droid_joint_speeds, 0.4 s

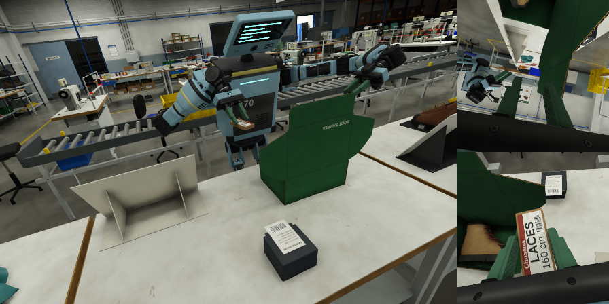R joints 77 53 -38 130 -117 95 45, 467 -238 355, 68 17 -71, 25 -97 1, 43. L joints 111 42 -88 64 -30 78 110, 569 189 398, -2 -88 -48, 100 -2 -1, 32. Torso joints 501. Base. Camera 1212 -530 636, -85 26 -46, 35 93 -12

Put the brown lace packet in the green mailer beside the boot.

[0.00, 0.00, 0.00, 0.01, 0.00, 0.00, 0.00, 0.70, 0.00, 0.01, 0.00, 0.01, 0.00, 0.00, 0.00, 0.71, 0.000, 0.010, 0.041, -0.028]
